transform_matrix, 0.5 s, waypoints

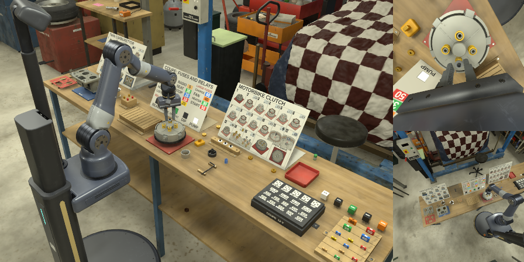R 508 14 121, 1 0 -100, -89 45 -1, 27. Base. Camera -565 -1216 1099, 60 58 -55, 70 -72 0
matrix: -0.454 -0.891 0.006 0.508 -0.891 0.454 -0.003 0.014 0.000 -0.007 -1.000 0.121; gripper: 0.027
base: 0.000 0.000 0.000

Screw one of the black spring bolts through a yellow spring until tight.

matrix: 0.586 -0.810 0.005 0.508 -0.810 -0.586 0.003 0.014 0.001 -0.005 -1.000 0.121
